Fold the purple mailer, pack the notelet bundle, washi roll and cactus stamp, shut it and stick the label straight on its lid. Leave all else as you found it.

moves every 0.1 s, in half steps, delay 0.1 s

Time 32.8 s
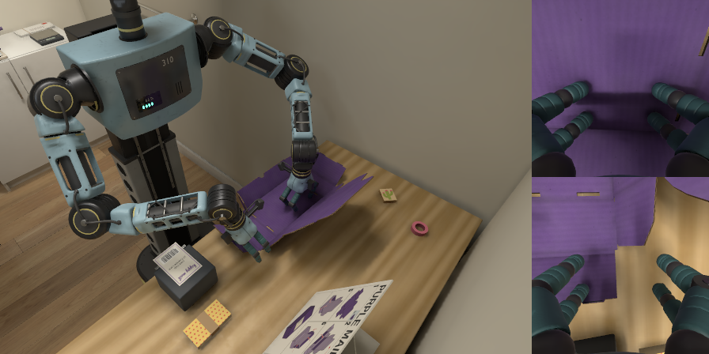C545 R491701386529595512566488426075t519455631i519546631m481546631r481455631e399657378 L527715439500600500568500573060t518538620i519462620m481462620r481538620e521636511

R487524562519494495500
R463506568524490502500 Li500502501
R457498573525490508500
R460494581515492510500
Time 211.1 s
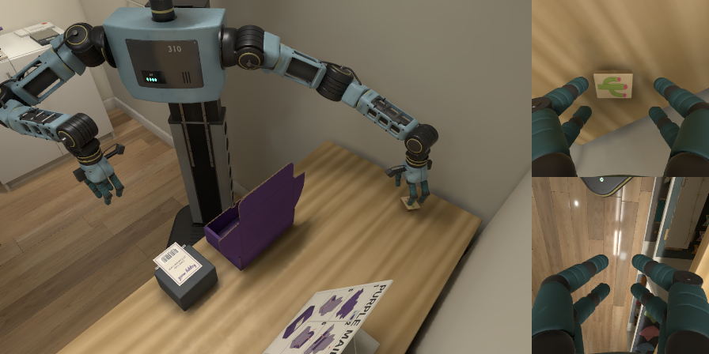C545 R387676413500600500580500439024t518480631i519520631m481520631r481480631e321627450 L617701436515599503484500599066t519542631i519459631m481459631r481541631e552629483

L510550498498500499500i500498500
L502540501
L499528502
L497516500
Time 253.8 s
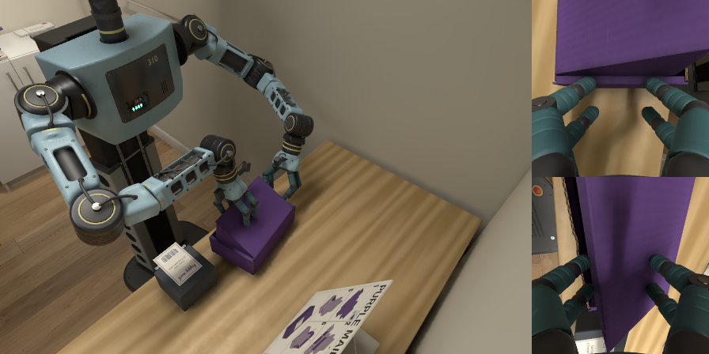C545 R480687403520597487582477447060t518462631i519538631m481538632r481462631e417629354 L509697434472586457416500555050t519533631i519467631m481467631r481533631e492643526

R484520510500500500500
R484514510513500519500r500502500
R485512508521500534500t500502500
R486512507525500539500i500497500m500497500r500503500
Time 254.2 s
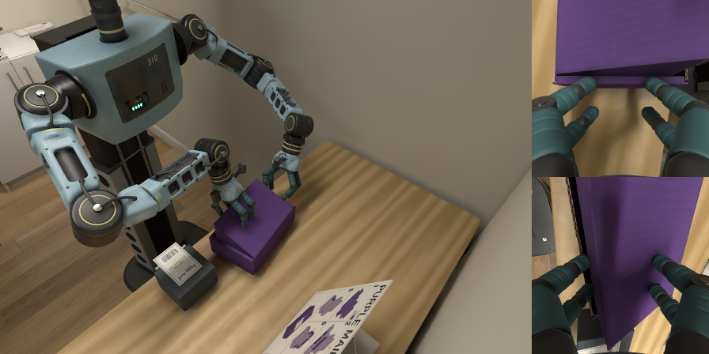C545 R478690404522596486581474447063t519462631i519541631m481541631r481462631e417630354 L509697434472586457416500555050t519533631i519467631m481467631r481533631e492643526

R488514505524500536500t500505500i500492500m500492500r500507500
R489516507523500532500t500499500i500496500m500497500r500499500
R492518504519500527500i500495500m500497500
R495518503516500524500m500498501 Lt499498500
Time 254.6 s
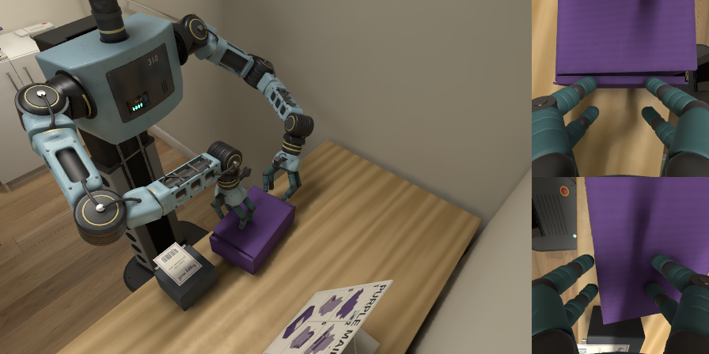C545 R476692405503600498584496446058t519465631i519540631m481538631r481466631e418631355 L509697434472586457416500555050t519534631i519467631m481467631r481533631e492643527

R497514500i500496500m500499501
Ri500495500
hold
hold
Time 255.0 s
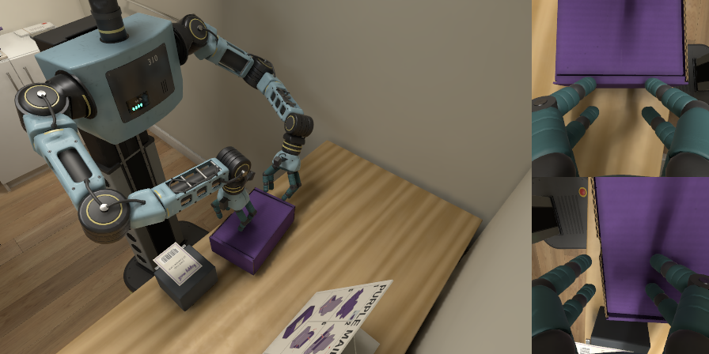C545 R476694406493600504584508446060t519463631i519539631m481537631r481463631e419632357 L509697434472586457416500555050t518533631i519467631m481467631r481533631e492643527

Ri500497500 Li500501500
hold
R497506500
Rm500501500 Lt500499500
R497502500i500499500 L498504499
R497494500 L497496500
R497470495500498494500t500512500i500487500m500488500r500512500 L503478503507498495500t500488500i500512500m500512500r500488500
R498436487491496479500i500488500 L511454509516498490500
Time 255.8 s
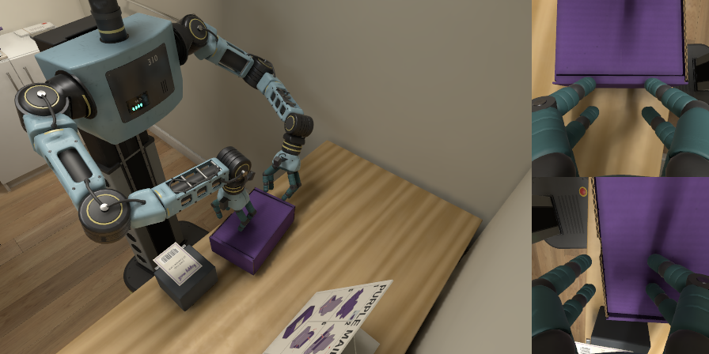C545 R476694406493600504584508446057t519463631i519536631m481538631r481463631e419632357 L509697434472586458416500555050t518533631i519467631m481467631r481533631e492643527

R494418476479492459500t500512500i500488500m500488500r500512500e471458457 L524434518531500479500t500488500i500512500m500512500r500488500
R491426467468490439500t500511500i500493500m500488500r500512500e454460449 L538428529550502469500t500488500i500513500m500512500r500488500
R490448455459486421500t500505500i500495500m500495500r500504500e436472449 L548434533561502462500t500489500i500512500m500512500r500488500
R493472450455484410500t500505500i500495500m500495500r500504500e419490453 L551448533562500461500t500495499i500508498m500508498r500492498
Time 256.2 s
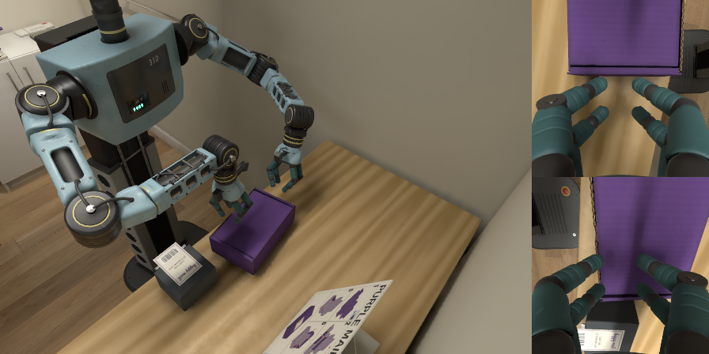C545 R476684402511599495585488449030t519477631i519523631m481524631r481476631e415627351 L513689437481593470416500555021t518518631i519480631m481481631r481520631e496639525

R493488447452482405500t500501500i500497500r500502500e412506462 L543464526548500467500t500486494i500521491m500521491r500479491
R494502448453482403500t500507498i500490497m500489497r500511497e407522474 L526478516531500479500t500497499i500505499m500504499r500496499
R492510454455484407500t500502499i500497499m500497499r500503499e414532485 Lt500492498i500511496m500511496r500489496
R491518464460484420500t500506498i500490497m500490497r500509497e429534495 Lt500503502i500497502m500497502r500504502
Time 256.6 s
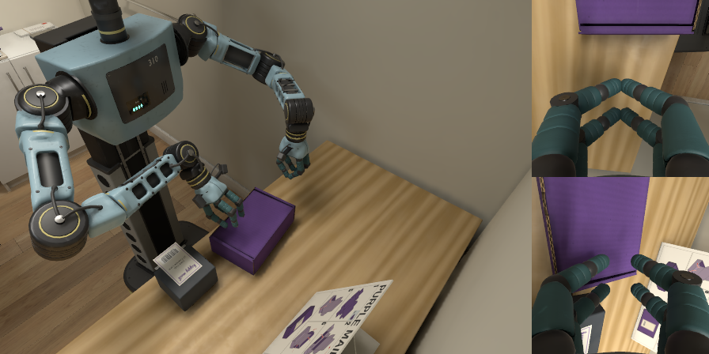C545 R477680393559577475569436466019t519482631i519518631m481518631r481481630e402627344 L520682442498600497417500555000t518507629i519494628m481494628r481507628e501634517

R492518475469488440500t500497501i500503501m500503501r500497501 Lt500501501i500500501m500500501r500500501
R493514486481492463500r500497502 Lt500503501i500495502m500496502r500504502
Ri500506502m500505502
Li500497501
